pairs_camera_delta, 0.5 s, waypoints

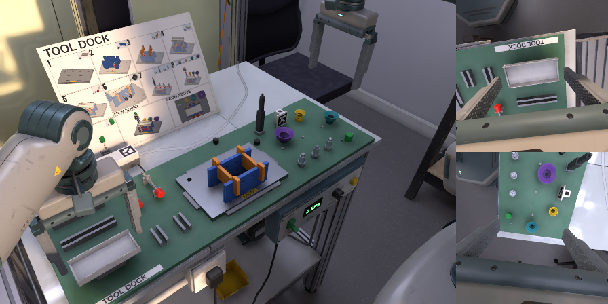R 270 -201 911, -2 76 65, -61 -52 60, 128. L -228 166 639, -1 76 65, -79 39 -47, 128. Base. Camera 1485, 2 -76 -65

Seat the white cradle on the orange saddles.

R: position x=+0 y=+0 z=+0 | L: position x=+2 y=+26 z=+19 rotation rx=-0.1 ry=-0.7 rz=-0.2 grip=+1 | base forward=+0 left=+0 turn_left=+0.0
